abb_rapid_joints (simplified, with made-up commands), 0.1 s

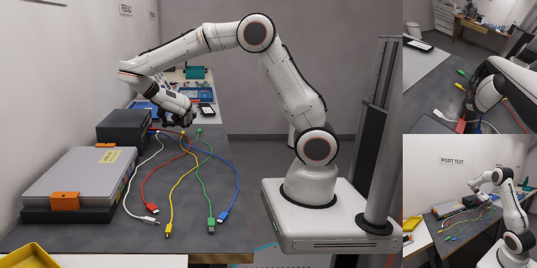R joints 17 26 87 -74 125 125, 481 -285 49, -3 -35 -94, -100 -7 6, 8, tips 24 46 155, 25 88 157, 9 62 105, -14 57 94, -31 56 84. Torso joints 314. Base. Camera 411 783 417, -2 -94 -35, -100 2 0
MoveAbsJ [16.7,26.0,87.1,-73.5,125.3,124.9], v10, fine, tool0;
g_MoveTo 7.5;
Set_thumb [24.2,46.0,154.9];
Set_index [25.1,87.7,156.9];
Set_middle [9.2,62.0,104.7];
Set_ring [-14.3,57.4,93.6];
Set_little [-30.7,55.8,84.5];
Set_torso [313.7];
Set_base [0.0,0.0,0.0];

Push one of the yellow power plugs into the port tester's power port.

MoveAbsJ [19.9,28.5,84.8,-70.3,126.8,132.4], v150, fine, tool0;
g_MoveTo 7.2;
Set_thumb [24.3,46.1,154.9];
Set_index [25.1,87.3,156.2];
Set_middle [9.1,62.1,104.7];
Set_ring [-14.4,57.3,93.3];
Set_little [-30.3,55.8,84.7];
Set_base [0.1,0.1,0.0];
